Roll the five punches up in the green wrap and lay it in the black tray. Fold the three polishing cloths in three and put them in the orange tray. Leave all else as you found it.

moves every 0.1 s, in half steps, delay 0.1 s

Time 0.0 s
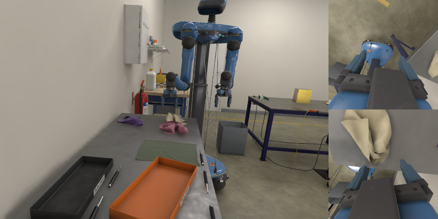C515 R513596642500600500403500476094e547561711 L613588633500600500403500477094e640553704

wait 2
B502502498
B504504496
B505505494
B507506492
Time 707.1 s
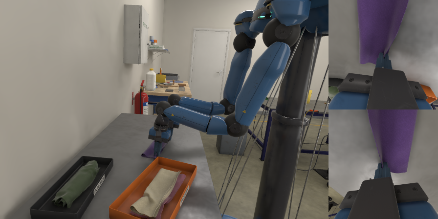C515 R511618534493600501402493519003e594568546 L495618482492600502596508473003e574565450

R500488503500506500500 L499490499
R499488501500506503500 L497488500
R497486500500504503500 L497486500
R496484501500504503500 L496484501501500501500
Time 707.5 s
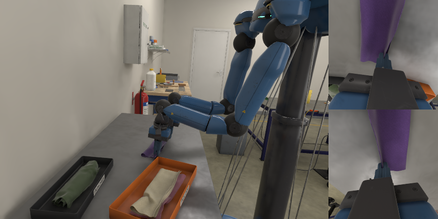C515 R511616535492600502403492522003e594568546 L495616481492600502596508473002e573565450

R494482500500504503500 L496482501501500504500
R494484500501504504500 L496484501
R494484500501504504500 L496486501500502503500
R496488501 L496488501500502503500
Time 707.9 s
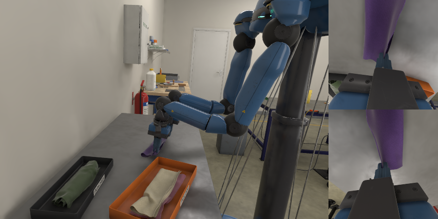C515 R510613535489599502404489525003e594568546 L494613482490599503596510473002e573565450

R496492501 L496492501
hold
R500498500 L500498500
R500498500501502501500 L501498499501500501500
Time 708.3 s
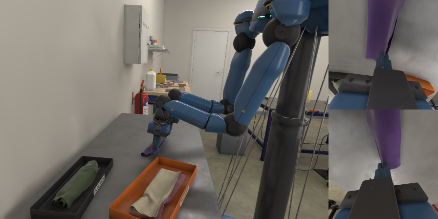C515 R509611535489599503404489526003e593568546 L493611482489599503595511472002e573565451

hold
R501500499500500500500 L500500500
hold
hold
hold
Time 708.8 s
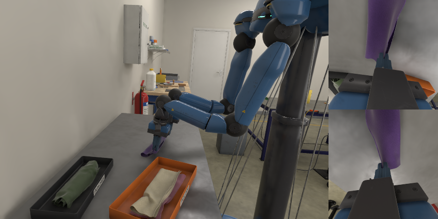C515 R509611535489599503404488526003e593568546 L493611482489599504595512472002e573565450

hold
L500504500
L500508500499500499500
L500510500
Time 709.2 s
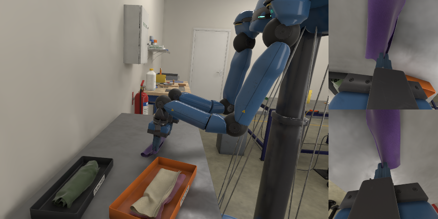C515 R509611535489599503404488526003e593568546 L493612482489599503595511472002e573565450

L497510500499500499536
L501508499
L504504499499500499500
L508504497500500497500
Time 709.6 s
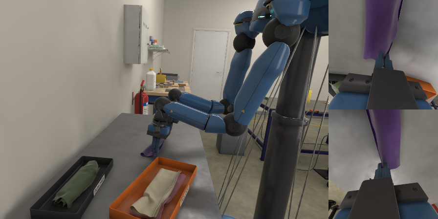C515 R509611535489599503404488526003e593568546 L493614482490600502596510472021e573565451

L511504494500500497500
L513502493
L511502494499500499500
L510502496
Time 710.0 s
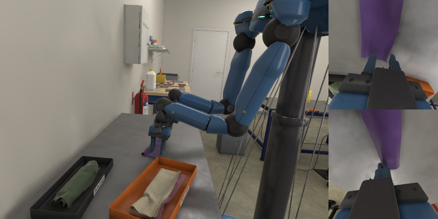C515 R509611535489599503404488526003e593568546 L495614481492600502596509472038e574565450

hold
L503500500
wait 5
L501498499
hold
hold
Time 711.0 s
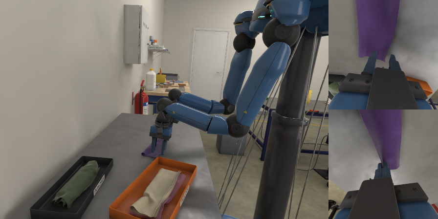C515 R509611535489599503404488526003e593568546 L497615480492600502596508472038e575565450

hold
L499500496500502500497
L497502494501504501500
L496502493501506501500
L494504492501506501500
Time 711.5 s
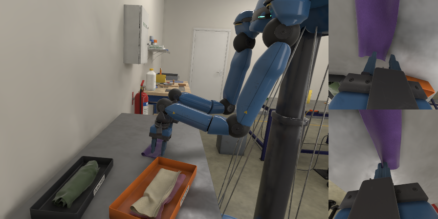C515 R509611535489599503404488526003e593568546 L496615479492600502595509470038e575565449

L496508493501506501500
L499512496501504501500
L499512499501502501500
L500512500
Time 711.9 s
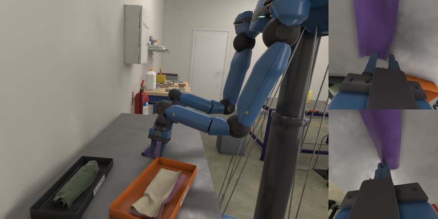C515 R509611535489599503404488526003e593568546 L495617478491599504594510467035e575566448

hold
hold
hold
L500502500
L500504500
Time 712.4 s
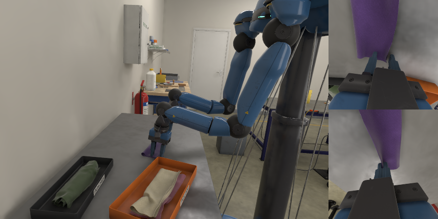C515 R509611535489599503404488526003e593568546 L495618478491599504594510467035e576566448

L500506500
L500508500
L500508500
L500510500
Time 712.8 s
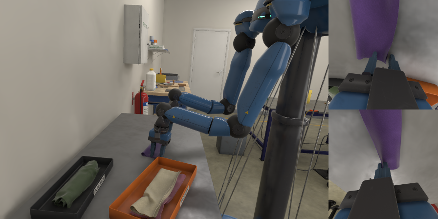C515 R509611535489599503404488526003e593567546 L495619478491599504594510467036e575565448

R499500501 L500510500500500500496
hold
L499508501500500500492
L493508502
